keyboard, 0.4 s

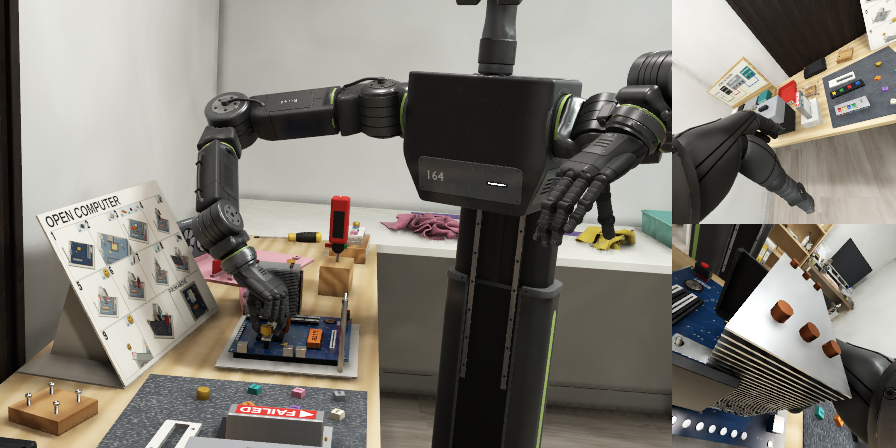R -91 450 1257, 0 100 -1, 95 0 -30, 14, tips 15 21 104, 13 57 105, 6 38 59, -8 35 52, -18 34 46. L 283 162 829, 0 100 0, 90 0 44, 81, tips 13 10 103, 18 -89 104, 3 -90 105, -11 -90 102, -24 -88 86. Base. Camera 513, 1 20 98, 100 -6 0

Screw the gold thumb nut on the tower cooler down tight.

R> x8 thumb -14 8 0 index 14 -7 0
